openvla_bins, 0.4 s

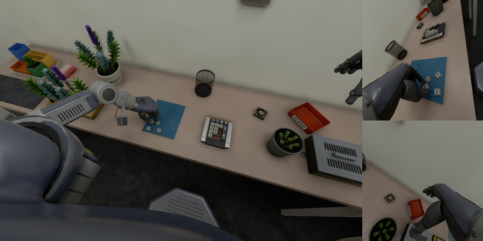R 443 -100 416, 0 52 86, 30 -82 49, 96, tips 15 -12 123, 21 106 124, 4 106 125, -13 107 122, -28 104 102. L -130 -4 677, 1 52 86, -94 30 -18, 3, tips 15 -34 125, 15 -61 126, 7 -44 72, -10 -40 64, -22 -39 58. Base. Head 17 59. Camera 1468, 0 -52 -86

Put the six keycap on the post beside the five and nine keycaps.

128 128 128 128 128 128 255 128 128 128 128 128 128 128 128 128 128 128 128 128 128 128 202 127 103 133 105 75 0 128 128 128 128 128 128 128 128 127 128 127 127 128 128 128 128 128 128 128 128
